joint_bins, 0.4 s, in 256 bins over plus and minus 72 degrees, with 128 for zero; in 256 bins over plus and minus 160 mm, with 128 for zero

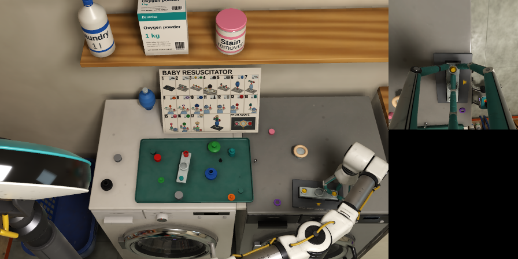R joints 83 73 -85 34 -88 85 -4, 473 -762 53, 0 0 -100, -82 57 0, 25, tips 0 -19 200, 17 10 199, -17 10 200. Torso joints 360. Base. Camera -200 -289 1564, 54 5 -84, 3 -100 -4

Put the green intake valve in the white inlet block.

135 136 130 157 123 135 149 48 128 125 128 130 129 128 126 130 128 128 128 128 128
